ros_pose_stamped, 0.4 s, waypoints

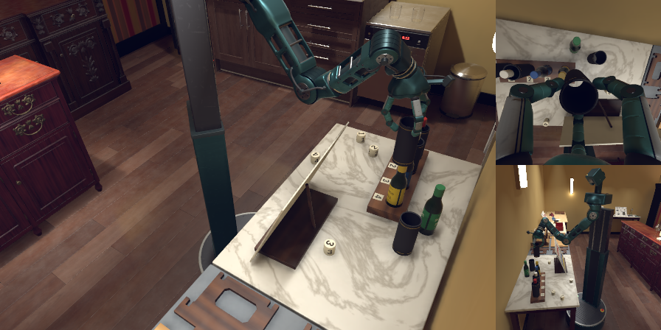R 409 -390 352, 12 -23 -97, -93 -36 -3, 53, tips 0 -34 152, 30 17 152, -31 18 152. Base. Camera -140 -1142 946, 10 76 -64, 98 -19 -7
pose: {position: {x: 0.4087, y: -0.3897, z: 0.3524}, orientation: {x: 0.817, y: -0.561, z: 0.116, w: 0.059}}
gripper: {position: 0.0528}
thumb: {thumb_x: 0.0000, thumb_y: -0.0341, thumb_z: 0.1520}
index: {index_x: 0.0299, index_y: 0.0173, index_z: 0.1521}
middle: {middle_x: -0.0307, middle_y: 0.0177, middle_z: 0.1521}
base: {forward: 0.0000, left: 0.0000, turn_left: 0.000}

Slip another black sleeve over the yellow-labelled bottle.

pose: {position: {x: 0.4364, y: -0.3609, z: 0.3342}, orientation: {x: 0.800, y: -0.588, z: 0.107, w: 0.059}}
gripper: {position: 0.0379}
thumb: {thumb_x: 0.0000, thumb_y: -0.0265, thumb_z: 0.1500}
index: {index_x: 0.0190, index_y: 0.0109, index_z: 0.1486}
middle: {middle_x: -0.0200, middle_y: 0.0119, middle_z: 0.1491}
base: {forward: -0.0001, left: 0.0000, turn_left: 0.000}
